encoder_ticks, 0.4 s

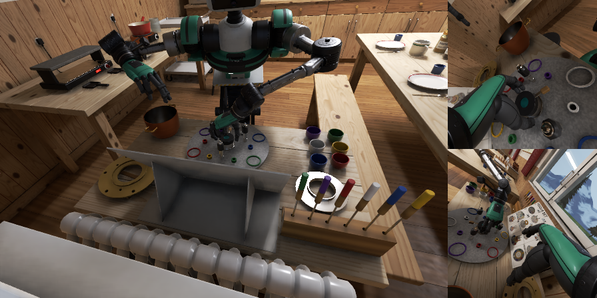R joints 79 76 -42 107 113 -65 -28, 545 -250 944, 14 21 -97, 55 79 25, 96, tips 15 -12 123, 23 106 124, 6 106 125, -10 40 67, -21 39 60. L joints 106 28 -98 85 119 -57 -53, 534 -25 759, -1 0 -100, 17 98 0, 68, tips 15 -5 125, 24 -88 126, 6 -88 125, -10 -42 59, -22 -41 53. Torso joints 115. Base. Camera 1156 61 1261, -73 -12 -67, -9 99 -7
2947,2911,1570,3262,3332,1312,1726,96,15,-12,123,23,106,124,6,106,125,-10,40,67,-21,39,60,3259,2365,937,3017,3399,1404,1440,68,15,-5,125,24,-88,126,6,-88,125,-10,-42,59,-22,-41,53,115,0,0,2048

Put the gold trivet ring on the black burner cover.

2947,2912,1559,3265,3294,1319,1761,83,15,-1,124,23,92,125,6,95,125,-10,40,66,-21,39,60,3270,2367,946,3021,3402,1391,1449,70,15,-3,125,24,-89,125,6,-90,125,-10,-41,65,-22,-40,58,115,0,0,2048
